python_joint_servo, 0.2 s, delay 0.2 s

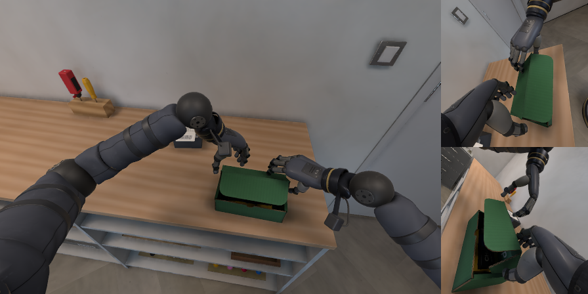R joints 26 45 -35 118 63 -48 -21, 502 -102 132, 32 26 -91, 41 83 38, 64, tips 15 10 125, 21 90 125, 4 88 125, -13 89 122, -28 89 109. L joints 58 31 -53 112 61 -86 14, 493 56 182, -6 10 -99, -62 78 11, 68, tips 15 -5 125, 21 -89 125, 4 -89 125, -13 -90 122, -27 -91 108. Torso joints 754. Base. Camera 131 13 618, 70 13 -71, 18 -98 0
right.servo_j([0.450, 0.788, -0.615, 2.064, 1.101, -0.830, -0.367])
right.gripper.move(0.064)
right.move_thumb(0.015, 0.010, 0.125)
right.move_index(0.021, 0.090, 0.125)
right.move_middle(0.004, 0.088, 0.125)
right.move_ring(-0.013, 0.089, 0.122)
right.move_little(-0.028, 0.089, 0.109)
left.servo_j([1.011, 0.540, -0.933, 1.949, 1.059, -1.507, 0.239])
left.gripper.move(0.068)
left.move_thumb(0.015, -0.005, 0.125)
left.move_index(0.021, -0.089, 0.125)
left.move_middle(0.004, -0.089, 0.125)
left.move_ring(-0.013, -0.090, 0.122)
left.move_little(-0.027, -0.091, 0.108)
torso.move(0.754)
base.move(0.000, 0.000, 0.000)

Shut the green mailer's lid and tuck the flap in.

right.servo_j([0.449, 0.789, -0.615, 2.061, 1.105, -0.827, -0.373])
right.gripper.move(0.070)
right.move_thumb(0.015, 0.004, 0.124)
right.move_index(0.022, 0.089, 0.126)
right.move_middle(0.004, 0.090, 0.125)
right.move_ring(-0.013, 0.090, 0.122)
right.move_little(-0.028, 0.091, 0.108)
left.servo_j([0.987, 0.443, -0.985, 2.044, 0.751, -1.711, 0.826])
left.gripper.move(0.069)
left.move_thumb(0.015, -0.006, 0.125)
left.move_middle(0.004, -0.088, 0.125)
left.move_little(-0.027, -0.091, 0.109)
